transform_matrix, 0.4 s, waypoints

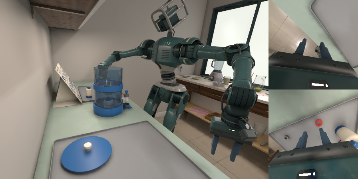R 474 -273 60, 0 0 -100, 95 -30 0, 42. L 429 617 84, 1 -1 -100, 42 -91 1, 46. Base. Camera 913 715 407, -59 -75 -28, -80 60 6
right matrix: 0.299 0.954 0.002 0.474 0.954 -0.299 0.003 -0.273 0.004 0.001 -1.000 0.060; gripper: 0.042
left matrix: 0.909 0.418 0.009 0.429 0.418 -0.909 -0.005 0.617 0.006 0.009 -1.000 0.084; gripper: 0.046
base: 0.000 0.000 0.000

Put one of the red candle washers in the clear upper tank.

right matrix: 0.283 0.959 0.002 0.487 0.959 -0.283 0.004 -0.268 0.004 0.001 -1.000 0.054
left matrix: 0.909 0.417 0.009 0.429 0.418 -0.909 -0.005 0.617 0.006 0.008 -1.000 0.084
